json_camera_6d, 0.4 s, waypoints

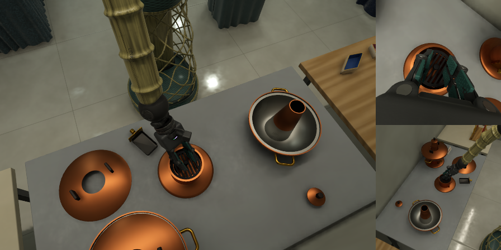R -8 118 784, 39 74 55, -73 61 -32, 36. Base. Camera 882, 2 -44 -90
{"arm": {"position": [-0.008, 0.118, 0.784], "rotation": [0.570, 0.276, -0.774, -0.725, 0.612, -0.316], "gripper": 0.036}, "base": [0.000, 0.000, 0.000]}

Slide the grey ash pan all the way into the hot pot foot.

{"arm": {"position": [-0.067, 0.078, 0.797], "rotation": [0.612, 0.319, -0.724, -0.707, 0.631, -0.320], "gripper": 0.054}, "base": [0.000, 0.000, 0.000]}
